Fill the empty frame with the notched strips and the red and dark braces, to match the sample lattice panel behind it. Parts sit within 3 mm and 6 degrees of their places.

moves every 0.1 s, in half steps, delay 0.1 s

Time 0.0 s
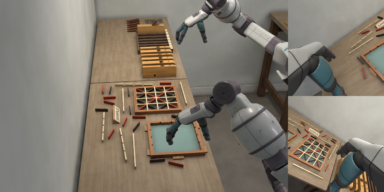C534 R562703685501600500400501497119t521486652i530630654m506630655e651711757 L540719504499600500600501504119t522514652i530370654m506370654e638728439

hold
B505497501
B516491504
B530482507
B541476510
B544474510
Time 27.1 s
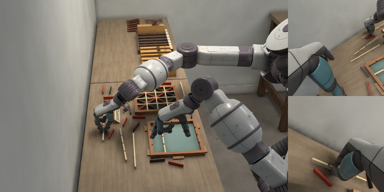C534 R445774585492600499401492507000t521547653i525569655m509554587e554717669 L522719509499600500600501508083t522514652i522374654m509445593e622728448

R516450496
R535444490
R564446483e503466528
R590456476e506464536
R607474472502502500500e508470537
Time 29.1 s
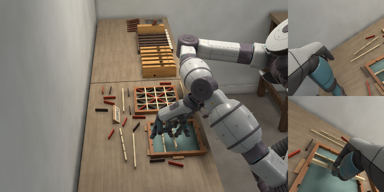C534 R531765562491600501401491510000t521547653i525569655m509555584e555707674 L522719509499600500600501508083t522514652i522374654m509445593e622728448

hold
hold
hold
R500504502498500500500
R500508502496498502500
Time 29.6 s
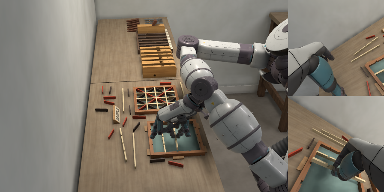C534 R533766561492600501401492510000t522546653i525569655m509555583e555708673 L522720509499600500600501508083t522514652i522374654m509445593e622728448

R500510502496498502500
R500508502496498500500
R500506502496498500500
R500506502496498500500
R500508502500498500500
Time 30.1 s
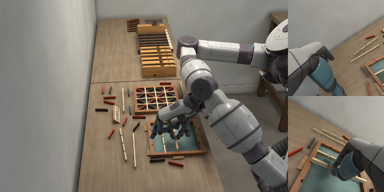C534 R533768562491600498401491508000t522546653i525569655m509555583e555710675 L522720509499600500600501508083t522514652i522374654m509445593e622728448

R498508504504500500500
R498508502506502499500
R498506500506502501500
R500506498506502501500
R502504496504500502500
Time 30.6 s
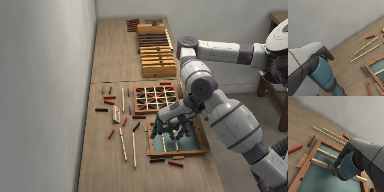C534 R532770562491600501401491508000t522546653i525569655m509555583e555710675 L522720509499600500600501508083t522514652i522374654m509445593e622728448

hold
hold
hold
R500500498502498500500
hold
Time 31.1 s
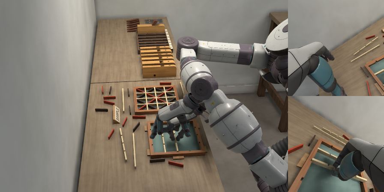C534 R532770562490600503401490508000t522546653i525569655m509555583e554710673 L522719509499600500600501508083t522514652i522374654m509445593e622728448

R500500496
R500500498498500500500
hold
R500502500496502500500
R502502500
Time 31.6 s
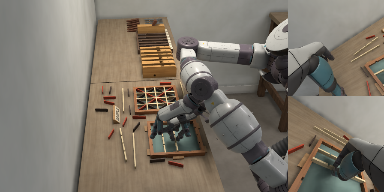C534 R532770561490600502401490507000t522546653i525569655m509555583e554710673 L522720509499600500600501508083t522514652i522374654m509445593e622728448

R502504500496502500500
R500502502e501498508
R500502502498500498500e501498508
Re501498506
R500502500
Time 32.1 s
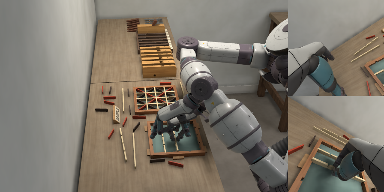C534 R533771562491600500401491509000t522546653i525569655m509555583e555711674 L522720509499600500600501508083t522514652i522374654m509445593e622728448

hold
hold
hold
R500506500
R500510500t500503499
R500512502t500501500i500499500
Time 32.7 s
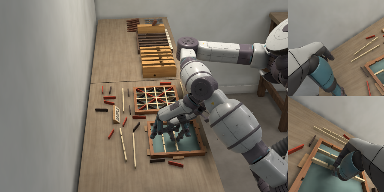C534 R533771562491600500401491509000t522546653i525569655m509555583e555711674 L522720509499600500600501508083t522514652i522374654m509445593e622728448

R500508502t500499500i500501500
hold
R500502500t500499500i500501500
Rt500499500i500501500
Rt500496500i499503500 L498500502t500499501i500502501
Rt500493500i499507499m500500503 L491504509500498500500t500495501i500506500
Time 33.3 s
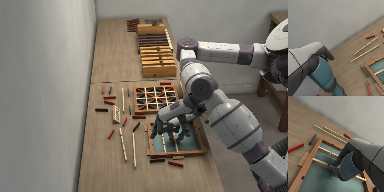C534 R533773562491600500401491509000t522545653i525571656m509555583e555712674 L522719509499600500600501508083t522514652i522374654m509445593e622728448

R500498500t500492500i499505499m500499506 L480512520t500492501i500509500
R500486500t500492500m500500503 L460528541500494502500t500489501i500509500
R500472502t500496500m500500503 L445542561500492502500t500488501i500509500
R501458508t500501500m500500503e503470510 L434554572498490502500i500510500
R502450520t500503500m500500503 L432558576498490504500i500511500
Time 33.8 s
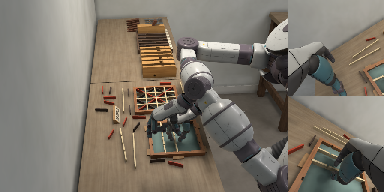C534 R533770562491600500401491509009t522536653i524576655m509554587e555711674 L515724516499600501599501512066t522502655i522387655m509445593e615731453

R507448547500500498500t500503500m500500503 L432558576498490504500t499498498i499511500
R515460577500500496500t500502500m500500503e518482583 L432558576498490504500t499495499i499511500
R520476602500500496500e528488605 L430560576498490504500t500492500i500511500e442522557
R521490616499500494500e536498617 L430562576498490504500t500490500i501510500
R524498618501500494500e542502620 L432556574498490504500t500489500i501511500
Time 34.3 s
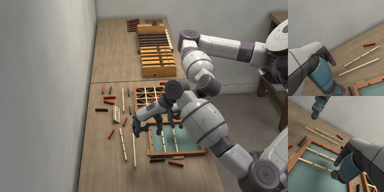C534 R535760576492600499401492509005t522540653i524576655m509554592e558705689 L497739535497600500598503520048t521493653i521404655m509445593e598738467

R526504618501500492500e550502617 L432560576498490504500t500489500i501511500
R523502616501500492500e558500618 L430560576499490506500t500490500i501511500
R522500618501500492500 L430562575501490506500t500489500i500505500
R524500618501500494500 L434560572500490504500t500489500i501505500
R524500618501500494500e582506615 L439558567498492504500t500489500i500504500
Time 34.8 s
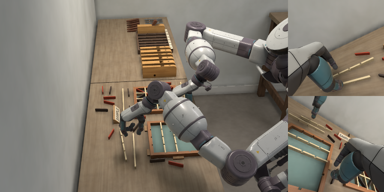C534 R541760606498600499400498508005t522540653i524576655m509554593e571706719 L479754554494600499596506529024t521477653i523420655m509445593e585742485

R522500618501500494500 L452540552498494504500t500489500
R524502618501500494500 L469526532498496504500t500499500
R525508616501500494500 L485510514t501496499i501505499m500500498
R523516614501500494500e612512596 Lt500498500i500501500m500501500
R523524612501500494500 Lt500495500m500500501
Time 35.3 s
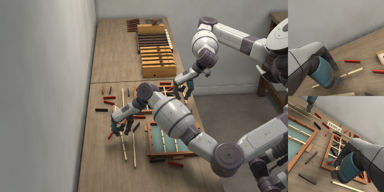C534 R548761636502600500400502508005t522540653i524576655m509554593e595709748 L469763565493600498594508533010t521466653i524425655m509445592e578745498

R522526606501500494500 Lt500499500m500500501
R515520581501500494500 Lt500497499i500503499m500500499
R508512553 Lt500498500i500499500m499500500
R503506524 Lm500500501
Lm500500501
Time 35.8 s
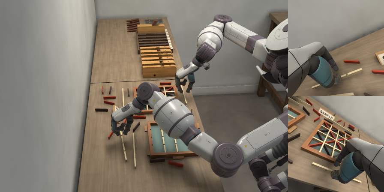C534 R552766659507600500401507508005t522540653i524576655m509554593e619713764 L469763565492600498594508533004t522461653i524426654m508446592e578746498

hold
hold
hold
hold
hold
R500500500
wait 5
L502512498
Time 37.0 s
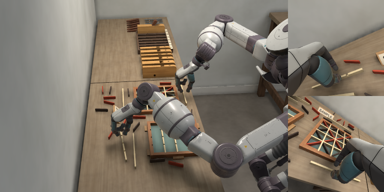C534 R552766660507600501401507508005t522540653i524576655m509554593e620713765 L469763565492600498594508533005t522460653i524424655m508446593e578746498

L504526498502500500500t500498500i500501500
L504540498t500494500i501505500
L502542498e509516491
L502534500t500495500i501505500
L500522500t499495500i500505500
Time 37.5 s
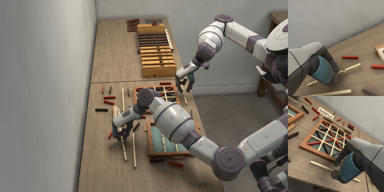C534 R552766660507600501401507508005t522540653i524576655m509554593e620713765 L469771565492600499594508533000t522455653i525429655m508446593e580749496

Lt500495500i500505500
Lt500498499i500502499
Lt501496498i501505498m500500497
Lm500501496
Lt501494499i501506499m500501496
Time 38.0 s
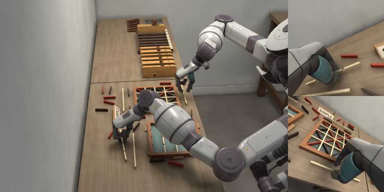C534 R553766660507600501401507508005t522540653i524576655m509554593e620714765 L469772565492600499594508533000t521454653i524431655m508446592e580750496

Lt501494499i501505499m500500496
Lm500500496
L498504498
L498490498m500500497
L502470500
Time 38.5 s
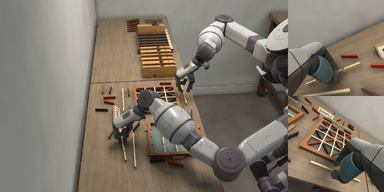C534 R553766660507600501401507508005t522540653i524576655m509554593e620714765 L469772565492600499594508533000t521453654i525431655m509446586e580750496

L515448504500502500500m500499498
L535438506
L564442511500502500500e509480475
L590452514498502500500e516488466
L607472518498504500500e522500463
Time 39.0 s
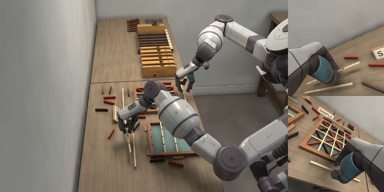C534 R552766660507600501401507508005t522540653i524576655m509554593e620713765 L478760566492600499594508532000t521453654i525431655m509445583e580746494

L615490519498504498500e526512465
R500500500 L615500521500504498500e526514467
L617502521500504498500e523514473
L617502521500504496500e520514478
L617504519498504496500e518508478
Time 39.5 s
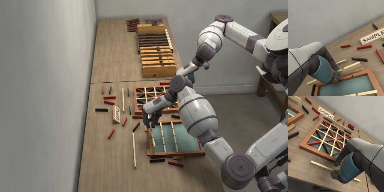C534 R552766660507600500401507508005t522540653i524576655m509554593e620713765 L507757571490599499595510528000t521453654i525431655m509445583e587748485

L615510521498504498500e516478468
L615518521498504498500e515446458
L613522517e513424456
L607526516500504496500e512424460
L582522513e507434473
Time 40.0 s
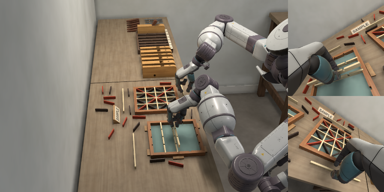C534 R553766660507600501401507508005t522540653i524576655m509554593e620713765 L535761576489599497596511525000t521453654i525431655m509445583e591741476

L553516508e502450486
L525508503e500470496
hold
hold
hold
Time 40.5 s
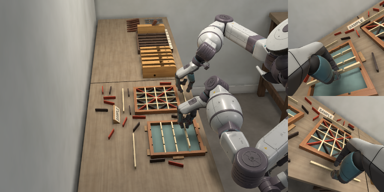C534 R552766660507600501401507508005t522540653i524576655m509554593e620713765 L545763578490600498597510524000t521453654i525431655m509445583e592730472

L504506496502500502500
L507512491504502504500
L507514491506502501500
L504510496506502501500
L500508498
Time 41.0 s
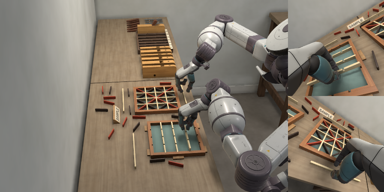C534 R553766660507600501401507508005t522540653i524576655m509554593e620714765 L546765577489599501597510524000t521453654i525431655m509445583e595732470

L500508500502502500500
L500508498
L502508496496500500500
L500508496494498501500
L498506500494498501500
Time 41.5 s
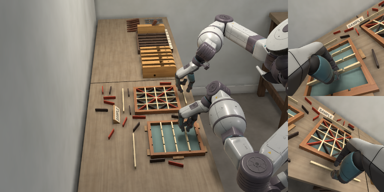C534 R553766660507600501401507508005t522540653i524576655m509554593e620713765 L546767576489599500597511523000t522453654i525431655m509445583e596734468

L498506502494498499500
L500504502
hold
hold
R500506500 L500508500
R500512500 L500516502t501496499i500504499
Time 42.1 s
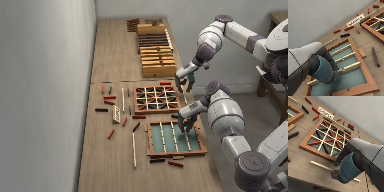C534 R552766660507600501401507508005t522540653i524576655m509554593e620713765 L546768576490599497597511524000t522453654i525431655m509445583e594734471

R500516500498500500500 L500520502t500499500i500501500
R500516500 L500514502t500501500i500499500
R500522500
R500530500t500501500 L500506500498502500500t500501500
R498530500t500504500i501496500e500502500 Lt500503500i500500499
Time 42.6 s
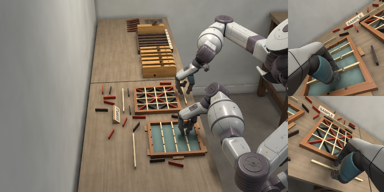C534 R553770660507600500401507508005t522540653i524576655m509554593e620715765 L546771577490599497597511524000t521453653i525429656m509445583e594735471

R498520500 Lt501505500i500497499e500494498
R498508500t499504500i500496500 Lt500509500i499493499m500500503
R498504500t499504500i500496500 L500502498t501510501m500500506
R498504500500500498500t500504500i500496500 L500488500t500509501i499497500m500500506
Rt500504500i500496500 L500472500t500508501m500501504
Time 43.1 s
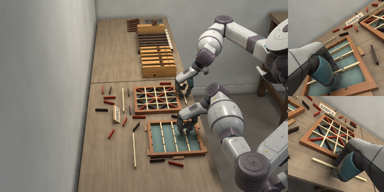C534 R552774660507600500401507508000t521545653i524572655m509554593e620715765 L546771577490599497597511523002t522457652i524424654m509445587e594734471

R498504500t501500500i500499500 L494454499t500502500i500501500m500500503
Rt501503499i501497499m500500499 L483446494t500498500m500500503
Rt501504498i501496498m500499496 L458448485502500500500t500496500e503468492
R498504500t500506499i501495499 L433458476e507470489
Rm500500496 L414476470e509482489
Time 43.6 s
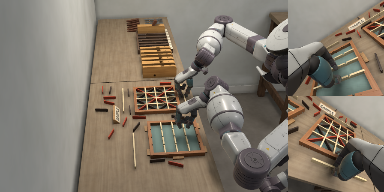C534 R552774660507600500401507508000t522547653i525570655m509554591e620715765 L542761575489599497597511523007t522462653i524424655m509446592e594729470

R498502498m500500496 L404492467502500500500e507494493
R500488500m500500496 L399502465e504500498
R500470500m500500497 L399504463502502500500e502502500
R500452498500498500500 L401502465502502500500e498502502
R499444494500496500500m500501498 L401504465e495502507
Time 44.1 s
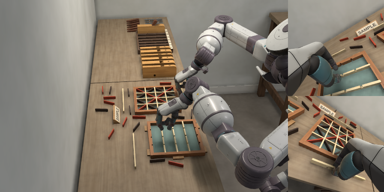C534 R552772660508600500401508508000t521547654i525569655m509554585e620714765 L519758567491600498597509523005t522460653i524424655m509446593e595727469

R496448480500490502500 L401512465e491504511
R492456467500480502500 L399520465502500500500e489510513
R490476449502470502500 L404526467e487508514
R489490437500464504500 L410528468
R488498429500460504500 L431524476500502502500
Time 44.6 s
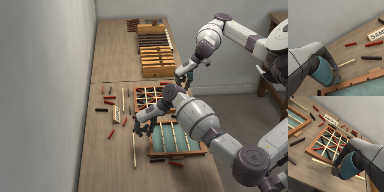C534 R550760654506600501400506495000t521547654i525569655m509555583e616710762 L494761558493600499597507522005t522460653i524424655m509446593e592728472

R488500431498460504500 L454516485
R488500431498460504500 L479508492
R490500431499460506500
R488500431499458506500e460498470
R488500431496458504500e462500470
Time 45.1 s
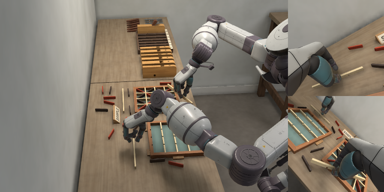C534 R547760636502600503408503461000t521547654i525569655m509555583e604711755 L484764554493600499597507522005t522460653i524424655m509446593e590729474

R488500431496460504500e463502472
R488502431496460504500e460504468
R486500433496460504500e462502470
R486500433496460504500e462504468
R488500431496460504500e460506464
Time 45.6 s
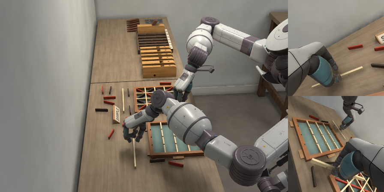C534 R544760618497600501428499431000t521547654i525569655m509555583e594711747 L484764554493600499597507522005t522460653i524424655m509446593e590729474

R488500431496460502500e457506459
R488502433496460502500e459510460
R486502433494460503500e459512454
R486510433494460503500e458516452
R486518433494460503500e458518448
